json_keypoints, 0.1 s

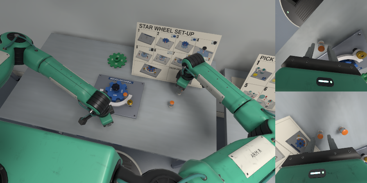R 585 -340 75, 0 -1 -100, -92 39 0, 44. L 340 0 43, 1 0 -100, 78 63 1, 45. Base. Camera 116 -201 825, 46 10 -88, 22 -98 1
{"right": {"points": [584.9, -339.0, 194.5, 614.6, -352.4, 74.7, 555.6, -327.5, 74.4]}, "left": {"points": [339.4, -0.1, 163.4, 365.6, 20.9, 43.7, 315.0, -20.1, 43.1]}, "base": [0.0, 0.0, 0.000]}

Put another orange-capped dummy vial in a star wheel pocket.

{"right": {"points": [584.9, -339.0, 194.5, 614.6, -352.5, 74.6, 555.6, -327.6, 74.3]}, "left": {"points": [339.5, 0.1, 163.5, 350.2, 8.5, 43.7, 330.7, -7.3, 43.4]}, "base": [0.1, 0.0, 0.000]}
